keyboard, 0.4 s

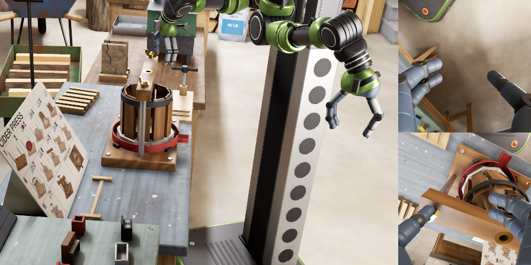R -74 610 1781, -7 100 3, 48 6 -88, 73, tips 0 -50 140, 12 40 141, -12 40 141. L 415 544 1190, 0 100 0, 84 0 -54, 63, tips 0 41 145, 12 -39 146, -12 -39 146. Base. Camera 905, 4 44 90, 100 -8 0

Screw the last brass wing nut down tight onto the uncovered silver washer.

R> x16 thumb 0 7 -1
